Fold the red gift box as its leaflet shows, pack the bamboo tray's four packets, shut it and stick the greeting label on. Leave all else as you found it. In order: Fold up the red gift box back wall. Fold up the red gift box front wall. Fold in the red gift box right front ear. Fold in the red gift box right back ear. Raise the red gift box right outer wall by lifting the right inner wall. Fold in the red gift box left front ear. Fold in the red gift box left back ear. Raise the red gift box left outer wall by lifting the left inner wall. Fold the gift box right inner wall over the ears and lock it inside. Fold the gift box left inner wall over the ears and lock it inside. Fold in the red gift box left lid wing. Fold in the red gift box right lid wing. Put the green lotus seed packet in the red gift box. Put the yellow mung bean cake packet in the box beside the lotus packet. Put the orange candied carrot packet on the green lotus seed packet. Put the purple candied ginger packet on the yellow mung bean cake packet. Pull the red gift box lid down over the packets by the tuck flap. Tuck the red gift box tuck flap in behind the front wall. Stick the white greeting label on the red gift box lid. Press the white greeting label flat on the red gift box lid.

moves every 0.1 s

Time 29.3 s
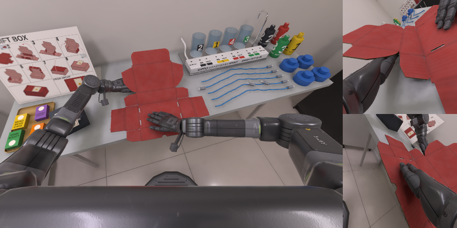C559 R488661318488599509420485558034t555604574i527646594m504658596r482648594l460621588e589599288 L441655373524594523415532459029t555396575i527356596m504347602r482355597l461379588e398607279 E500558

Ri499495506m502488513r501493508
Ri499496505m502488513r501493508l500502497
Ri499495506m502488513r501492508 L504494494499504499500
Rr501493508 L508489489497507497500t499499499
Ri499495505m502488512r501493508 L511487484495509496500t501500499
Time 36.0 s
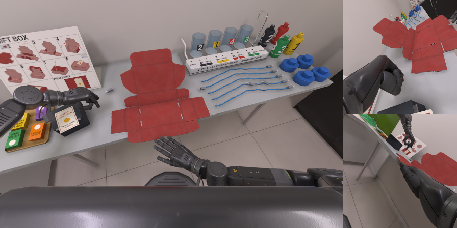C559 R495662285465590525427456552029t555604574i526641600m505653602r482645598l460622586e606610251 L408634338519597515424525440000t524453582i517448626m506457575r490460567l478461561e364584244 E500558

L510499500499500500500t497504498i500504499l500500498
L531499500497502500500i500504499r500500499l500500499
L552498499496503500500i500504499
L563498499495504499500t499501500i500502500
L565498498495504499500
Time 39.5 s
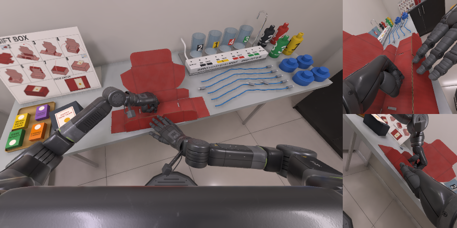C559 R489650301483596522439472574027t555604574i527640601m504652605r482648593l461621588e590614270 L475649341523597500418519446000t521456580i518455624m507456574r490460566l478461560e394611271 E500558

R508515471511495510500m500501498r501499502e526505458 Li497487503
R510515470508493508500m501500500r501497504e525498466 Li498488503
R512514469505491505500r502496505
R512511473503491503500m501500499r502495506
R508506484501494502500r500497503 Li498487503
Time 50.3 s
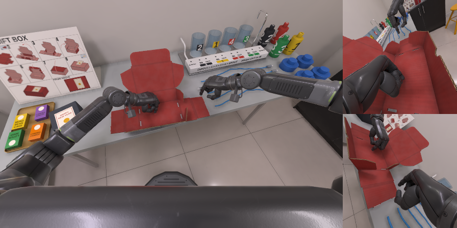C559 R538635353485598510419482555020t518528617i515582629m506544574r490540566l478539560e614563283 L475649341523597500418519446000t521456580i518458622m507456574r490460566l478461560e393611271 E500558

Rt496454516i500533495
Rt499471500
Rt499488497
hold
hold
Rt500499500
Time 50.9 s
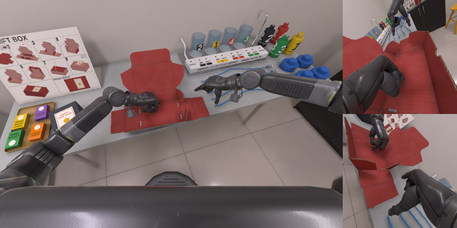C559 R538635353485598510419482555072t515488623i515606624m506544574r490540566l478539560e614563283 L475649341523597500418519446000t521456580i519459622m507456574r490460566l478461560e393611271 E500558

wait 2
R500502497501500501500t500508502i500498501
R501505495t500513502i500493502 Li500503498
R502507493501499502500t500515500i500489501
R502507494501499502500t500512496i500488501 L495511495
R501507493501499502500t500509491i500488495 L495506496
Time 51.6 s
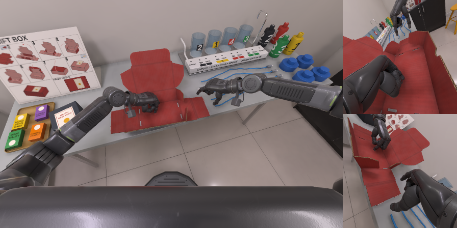C559 R539637350483598511419480554051t515504624i515594625m506544574r490540566l478539560e615566280 L475649341523597500418519446000t521456580i518458622m507456574r490460566l478461560e393611271 E500558

R501506494502499502500t501511484i500488488 L495499496
R501507493502499502500t501509486i501487483 L496492496i501505498
R502507493502499502500t501509498i501492497m500500499r500501499l501500499 L497485499i501504498
R502506493501499502500t500500499i500501498m500499500r500501500 L497483508i499495503
R503507493501499502500t500500499i500500498 L495486518i498491504
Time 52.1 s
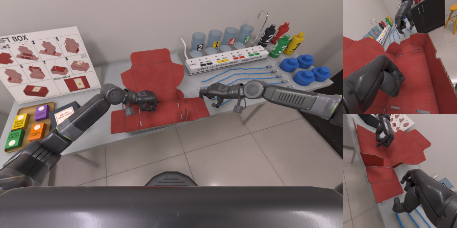C559 R540641347479597513418475552030t516517612i516579615m506544574r490540566l479539560e617569276 L474645341522598498418518446000t521456580i519461621m507456574r490460566l478461560e393609271 E500558

R503507493501499502500t500507496i501491494m500500499r500500499l500500499 L495489524i498491504
R503508493502499503500t500517496i502481493m500500497r500500497l500500497 L494491525i499497501
R501511493502499503500t500499499i500501499m500501500r500499500l500500501 L495498522
R500514493502498504500t500494498i500507498r500500501l500500501 L495505519i500498501
R497514494i499511500m500500502 L496508514
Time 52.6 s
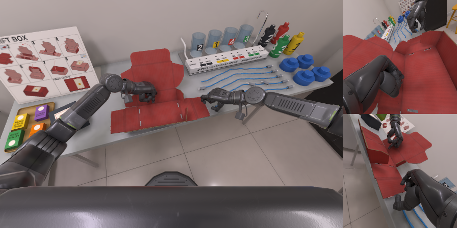C559 R541646344474595515419470550024t516520608i516574609m506544573r490540565l479539559e618576272 L472643352522598498417518446000t521456580i517454624m507456574r490460566l478461560e397607278 E500558

R495512496t500496499 L497507510
R491506497501500500500
R487502497 L499501501
R484499496
R483499496
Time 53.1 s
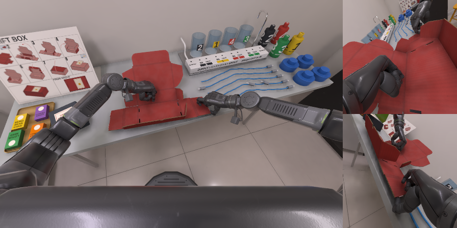C559 R536650343473595516419469549029t516516607i516578608m506543574r490540566l478539559e616578273 L471645355522598498418518446000t521456580i517452625m507456574r490460566l478461560e398607279 E500558

R488499497500498499500 L500497496
R494498498499496499500e497497507 L501494491
R497498498499496499500e498498505 L503493480
R498498498499496499500 L506495471
R498499498500495498500 L506501467
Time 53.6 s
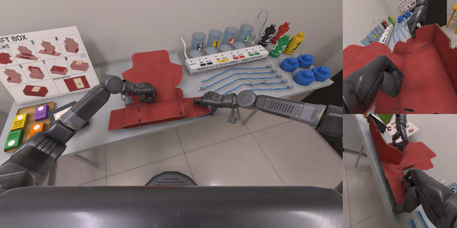C559 R533649342474596514416470545029t516516607i516578608m506543574r490540566l478539559e615577276 L472643349522598498418517446000t521456580i517452625m507456574r490460566l478461560e395607276 E500558

R499499499500495498500 L506507471
R499499499499495498500 L503513480
R499499499499496499500 L502516488
R498499499499496499500 L501516495
R498499499499496499500 L500516497
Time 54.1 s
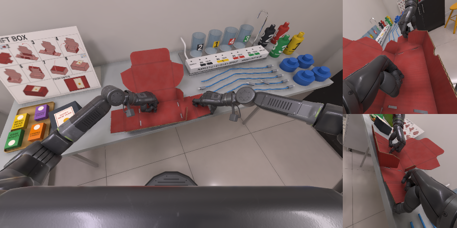C559 R533649342475596511412473539029t516516607i516578608m506543574r490540566l478539559e614578277 L474649340522597499418518446000t521456580i518453624m507456574r490460566l478461560e393610270 E500558

R499499499500497499500t500499500 L499513498
R499499499
Li499498501
Li499497501
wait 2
Li499496501
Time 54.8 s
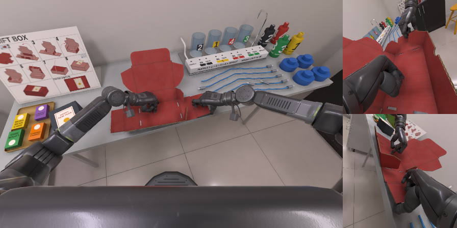C559 R532649342476596510411474537030t516516607i516578608m506543574r490540566l478539559e613578278 L474649341523597500418520446000t521456580i518454624m507456574r490460566l478461560e393610271 E500558

R500499502 Li499495501
hold
Rt499500500 Li499496501
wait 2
R494488499501496497500t501506500i501494500
R488476498502493495500t502511499i501489500
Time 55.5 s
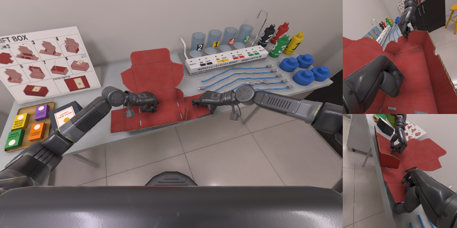C559 R532648342476597510410474535029t515516607i516577608m506543574r490540566l478539559e613577279 L474649341523597500418519446000t521456580i518455624m507456574r490460566l478461560e393610271 E500558

R482469498505494495500t502511499i501488500 Li498493502
R480472499507497495500t500499499i500494500
R478474499509496494500t500501499i500499498m500500499r500500499l501500499e496473514
R476475499508494492500t500507497i501494495m500500497r500500497l501501498e490474519 Li499495502
R474477499507492490500t501518494i502487492l501500497 Li499494502
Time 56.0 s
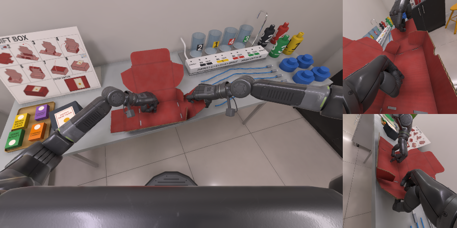C559 R523635342485597520405480524017t517522606i518566606m506543573r490540565l479539559e612566285 L474649341523597500418519446000t521456580i517454624m507456574r490460566l478461560e393610271 E500558

R472480499506491489500t502517494i503487493m500500497r500500497l501500497 Li498493502
R471483499505490489500t502517494i502486495m500500497r500500497l500500498 Li498492502
R469485499504489491500t502517494i501491499m500500497r500500497l500500498
R467490499503490492500t501516494i501493501m500500497r500501497l500500498 Li499495501
R464492499503491493500t499498502i497513509m500499504r500500503l500500502e469489525 Li499494502
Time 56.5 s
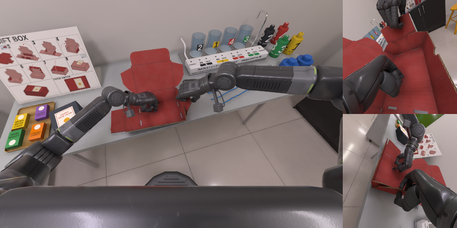C559 R510628340498596527400496506000t518534605i520550601m506545570r490541560l479539555e602559296 L474649341523597500418520446000t521456580i517452624m507456574r490460566l478461560e393610271 E500558

R461496497501495493500i497516508m500499505e466491525
R462498496500498495500t499498500i496515506m500498505r500499503 Li498494502
R474501497500500497500i498504501m500499503r500500502l500500502 Li499496501
R487501500t498504496i500498499r500500502l500500502 Li499496501
Rt499506495 Li499497501
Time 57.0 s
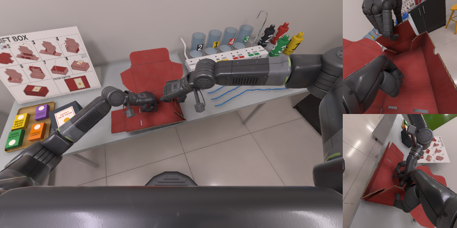C559 R497627338504596529400504501012t517527610i518563608m506545576r490540564l479539558e590557304 L474649341523597500418520446000t521456580i517451625m507456574r490460566l478461560e393610271 E500558

Rt499507495r500500502 Li499496501
Rt500508495m499498499 Li499496501
R501499502t500501496i499507500 Li499498501
R505497502t500495496i499512500m500498498 Li499497501
R510493503t499489498i498515500m500498498
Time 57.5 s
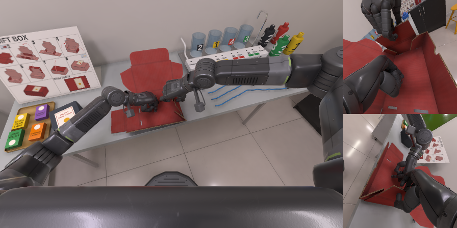C559 R498626339504596529400504502014t516527605i517568608m506543576r490540566l478539559e591557304 L474649341523597500418520446000t521456580i517452625m507456574r490460566l478461560e393610271 E500558

R516487504t499488500
R522479505t499489500m500501499 Li499494501
R528473506
R525476505t500494499
R514486503t501498499
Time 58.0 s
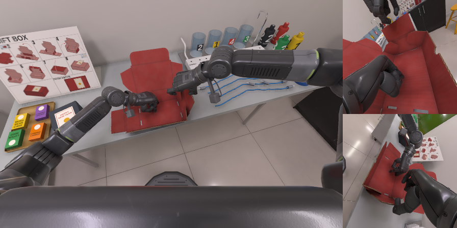C559 R508617341503596528400503502031t515515607i516578608m506543574r490540566l478539559e599552298 L474649341523597500418520446000t521456580i517453624m507456574r490460566l478461560e393610270 E500558

Rt501501500
hold
Li498493502
hold
hold
R501500501 Li499494502
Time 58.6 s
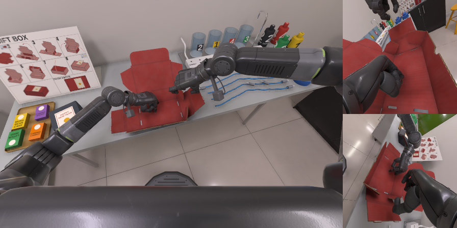C559 R509615341504596528400503502030t516515607i516578608m506543574r490540566l478539559e600552298 L474649341523597500418520446000t521456580i517452625m507456574r490460566l478461560e393610270 E500558

R501501501 Li499495501
hold
Li499496501
Li498491502
Li499496501
L499511496i498491503
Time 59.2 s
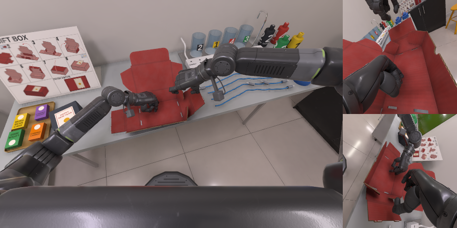C559 R509616341504596528400503502030t516516607i516578608m506543574r490540566l478539559e600552298 L474649341523597500418520446000t521456580i517450624m507456574r490460566l478461560e393610270 E500558

L499501497i499497501
L500488497i499498501
L501474498
L499462499
L492457495i500503499
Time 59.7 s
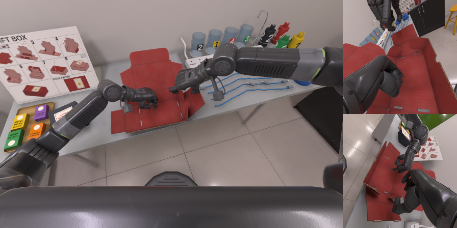C559 R509616341504596528400503502030t516516607i516578608m506543574r490540566l478539559e600552297 L473639340522598498418518446000t521456580i517448626m507456574r490460566l478461560e392608271 E500558

L484456489500499500500i501504499
L475463485503491500500i501504499
R500499499 L470473481505482501500
L466483479507475501500i500501500
L464487478508473502500
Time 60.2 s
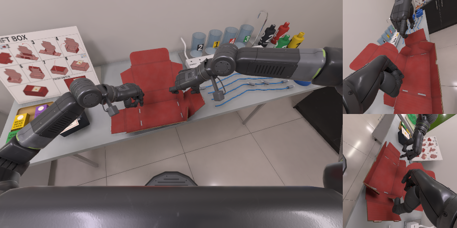C559 R509616341504596528400503502030t516516607i516578608m506543574r490540566l478539559e600552297 L460625333520597511433521429000t521456580i517452625m507456574r490460566l478461560e379601262 E500558

L463490477509473502500
L465491478508475502500
L477494486505483501500
L490497494
hold
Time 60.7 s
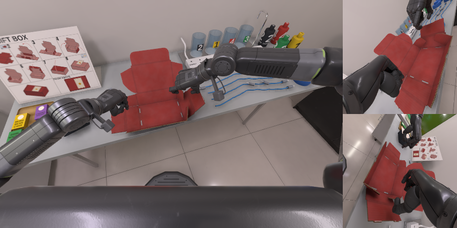C559 R509616341504596528400503502030t516516607i516578608m506543574r490540566l478539559e601552298 L448622327513596525455528415000t521456580i517453624m507456574r490460566l478461560e371597245 E500558

hold
hold
hold
hold
Rt515508503i500506502m500500506r500499501
Rt539526501i501530507m499510532r500498514l501498505
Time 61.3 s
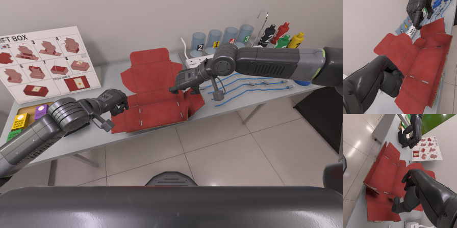C559 R509616341504596528400503502029t523519609i516581609m506543577r490540567l479539559e600552297 L448622327513596524455527415000t521456580i517453624m507456574r490460566l478461560e371597245 E500558

Rt551547490i504548501m497553551r496523546l497507529
Rt540562475i509552491m498597530r493575548l487542544
Rt510563466i509533487m500599497r492605515l480579524
Rt493546471i507516490m501563477l482572502
Rt486526483i503507494m501514491r500531486l492539489
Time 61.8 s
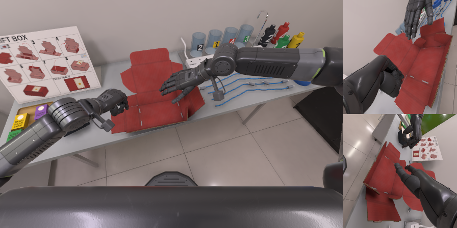C559 R509616341504596528400503502032t566598576i525639602m504650606r482640603l460612595e600552297 L448622327513596524455527415000t521456580i517453624m507456574r490460566l478461560e371597245 E500558

Rt491507497i498493507m500494505r501503497l498510492
Rt493487511i491463524m499455520r501475515l500496503
Rt488470516i490430528m500413501r503433511l507464512
Rt476458510i495421515m502407465r506407478l516430495
Rt468457497i499445503m503439454r506427453l518431467
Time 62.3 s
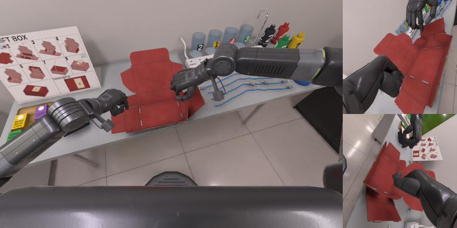C559 R509616341504596528400503502000t542570588i516565628m505551600r488555605l473563600e600552297 L448622327513596524455527415000t521456580i517453624m507456574r490460566l478461560e371597245 E500558

Rt475468494i501476497m502480466r504467452l507458459
Rt485482494i500495499l505490470
Rt492493497i501496499m500499494r501500492
Rt497498498m500500495r500500497l501501496
Rt498499498l501500498e501511499
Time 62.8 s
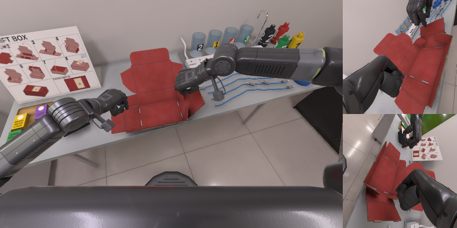C559 R509616341504596528400503502000t522545581i517549625m506543575r490540567l477539561e600552297 L448622327513596524455527415000t521456580i517453624m507456574r490460566l478461560e371597245 E500558

Rt499499499i500498499e502526497
Re503536495
Re501539494
Re499538494
Ri500499500e496537494
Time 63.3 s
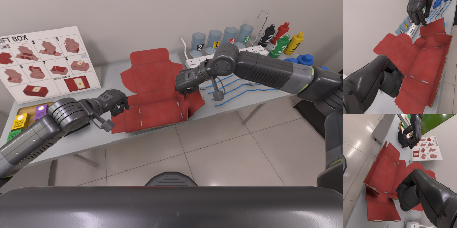C559 R509616341504596528400503502000t521544580i517548624m506544575r490540566l478539560e601567295 L448622327513596524455527415000t521456580i517453624m507456574r490460566l478461560e371598245 E500558

Ri500498500e493538494
R500499499i500499500e491538493
Ri500501500e488538492
Re485538492
Re483538491
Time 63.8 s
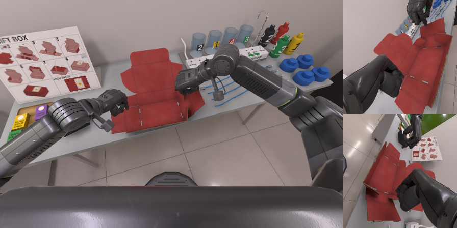C559 R509616341503596528400503502000t521544580i518546624m506544575r490540566l478539560e596586292 L448622327513596524455527415000t521456580i517453624m507456574r490460566l478461560e371597245 E500558

Re480537491
Ri500502501e476536491
Re473535491
Re469534490
Re468531490
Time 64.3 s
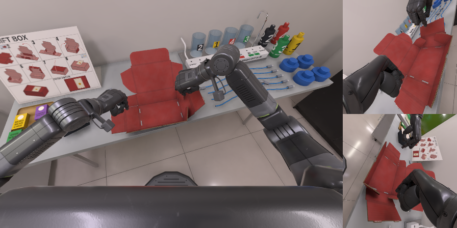C559 R509616341503596528400503502000t521544580i518547624m506544575r490540566l478539560e585603287 L448622327513596524455527415000t521456580i517453624m507456574r490460566l478461560e371598245 E500558

hold
Re490508498
hold
hold
hold
B500499502
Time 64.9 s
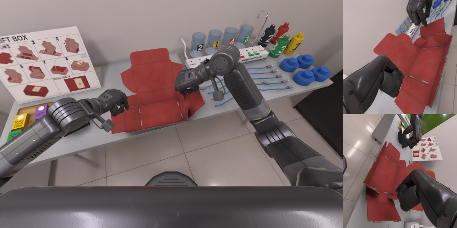C559 R509616341504596528400503502000t521544580i518548625m506544575r490540566l478539560e579608285 L448622327513596524455527415000t521456580i517453624m507456574r490460566l478461560e371598245 E500558

B499495514
B497488532
B496481549
B496478557
B496479555
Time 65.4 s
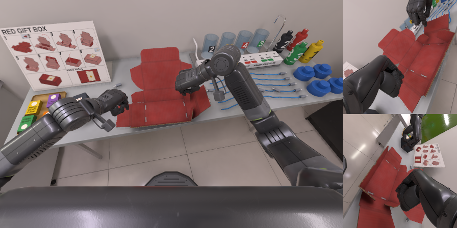C559 R510616341504596528400503502000t521544580i518548625m506544575r490540566l478539560e580608285 L449622327513596524455528415000t521456580i517453624m507456574r490460566l478461560e372598246 E500558

B496483546
B497490527
hold
hold
hold
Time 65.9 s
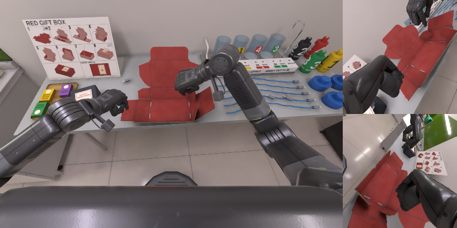C559 R509616341504596528400503502000t521544580i518548625m506544575r490540566l478539560e579608286 L448622327513596524455528415000t521456580i517453624m507456574r490460566l478461560e371598245 E500558

hold
hold
hold
R504498499495508506500
R505497500489517511500
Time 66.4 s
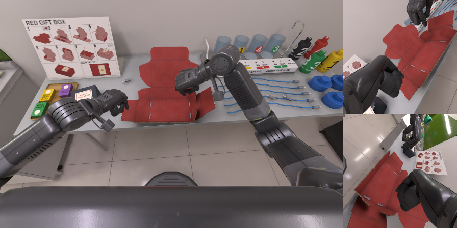C559 R509616341503596526400501504000t521544580i518548625m506544575r490540566l478539560e579609285 L448622327513596524455528415000t521456580i517453624m507456574r490460566l478461560e371598245 E500558

R506497500486523514500
R506497500486523515500
R506499499486523515500
R503502499487522514500
R494512499490517511500
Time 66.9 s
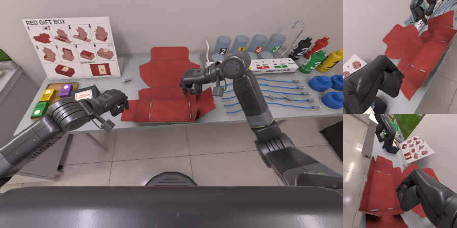C559 R511615340484599505411483543000t521544580i518548625m506544575r490540566l478539560e579615278 L448622327513596524455527415000t521456580i517453624m507456574r490460566l478461560e371598245 E500558

R484522499494510507500 L500501498
R476535499497504503500 L496513492502497499500
R474544499 L492525484504494499500
R479552499e484516481 L490534478504493498500
R487551499 L490532478505493498500
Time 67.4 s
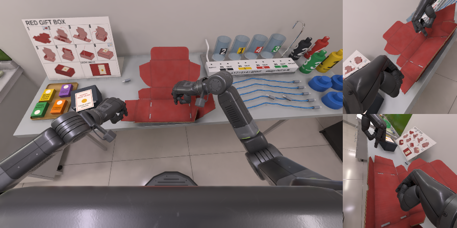C559 R501633340478598501417481552000t521544580i518548625m506544575r490540566l478539560e572622270 L446630322513595529461531414000t521456580i517453624m507456574r490460566l478461560e371599235 E500558

R495535499 L494521486
R499514500 L498509494
hold
R501500501 L501500501
hold
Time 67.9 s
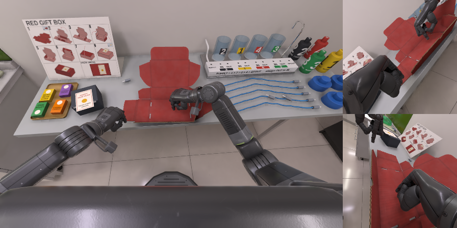C559 R499642340478598502417481552000t521544580i518548625m506544575r490540566l478539560e571624267 L444636319513594532465534413000t521456580i517453624m507456574r490460566l478461560e373600227 E500558

hold
hold
R501498500
R501498500
hold
hold
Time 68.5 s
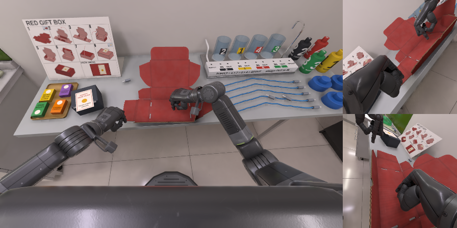C559 R499642340478598502417481552000t521544580i518548625m506544575r490540566l478539560e571624267 L444636319513594532464534413000t521456580i517453624m507456574r490460566l478461560e373600227 E500558

R501511500499501500500 L503504496500499500500
R502522500 L505510491500498500500
R501528500 L508514490
R501523500 L511515492
R501515500 L515515497
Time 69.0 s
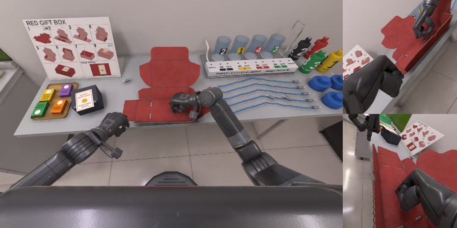C559 R499649341477597502417480553000t521544580i518545624m506544575r490540566l478539560e570625266 L447641316512594532466534412000t521456580i517453624m507456574r490460566l478461560e376605223 E500558

Ri499503501 L519515502
L522513507500499500500
Ri499504501 L522511510
L512501516499501500500
L501492522499504500500
